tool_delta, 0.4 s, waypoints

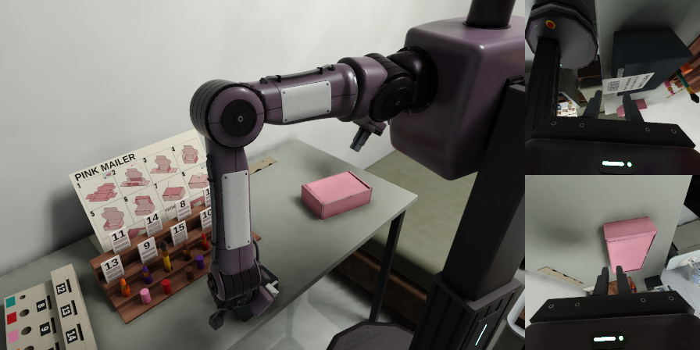R 328 660 1178, -48 82 -32, 43 -9 -90, 13. L -1 726 599, 35 73 58, -64 -27 72, 38. Base. Camera 1606, -1 55 84, 100 1 0

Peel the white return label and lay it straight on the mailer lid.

R500500500500500500498 L505504505500500500500 B500500500
